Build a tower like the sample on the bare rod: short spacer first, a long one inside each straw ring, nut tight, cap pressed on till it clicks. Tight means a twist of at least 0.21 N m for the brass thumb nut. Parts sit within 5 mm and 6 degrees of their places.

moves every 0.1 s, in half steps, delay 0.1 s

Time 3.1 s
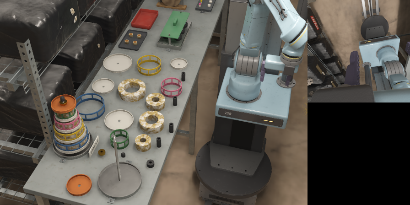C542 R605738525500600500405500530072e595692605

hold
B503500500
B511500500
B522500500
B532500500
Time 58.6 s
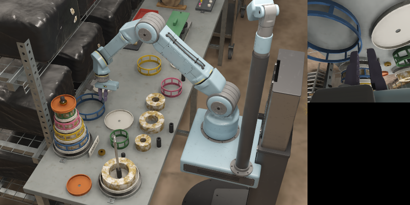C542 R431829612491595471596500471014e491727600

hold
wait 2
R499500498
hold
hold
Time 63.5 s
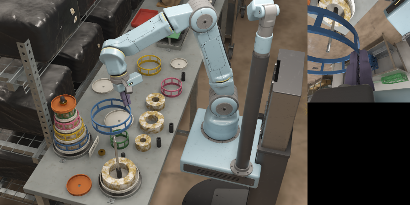C542 R469768533519595476579500561002e534694566

R505536441500486500500
R502538465
R500548487
R501564497
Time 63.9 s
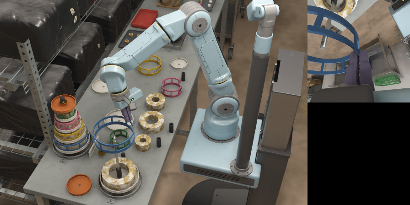C542 R470776522521595478574500568002e529696563

R500578500
R500582500
R498584501
R499586503
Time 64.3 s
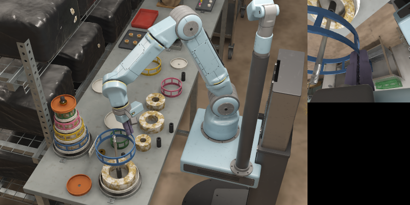C542 R470793521521595478574500568002e521699562

R501586502e448526500
R500584500e446530501
R500574500
R502560499
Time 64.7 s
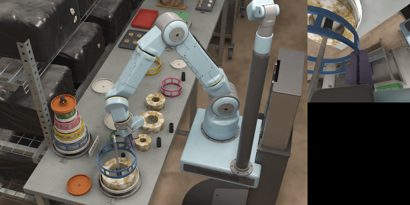C542 R470812522521595478574500568002e510704561

R500536500
R498514501
hold
hold
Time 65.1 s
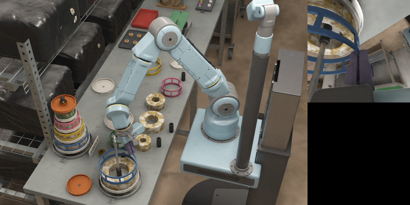C542 R470819522521595478574500568002e504708560

R501504502
R500512504501498497500
R500520504
R500526500
R502530499
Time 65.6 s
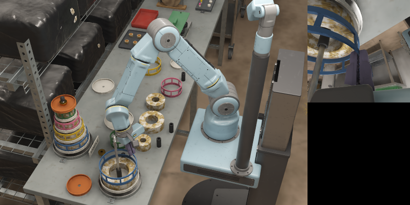C542 R470821522522595478573499568002e502710560

R500530500
R500522500
R500516500
R500514500
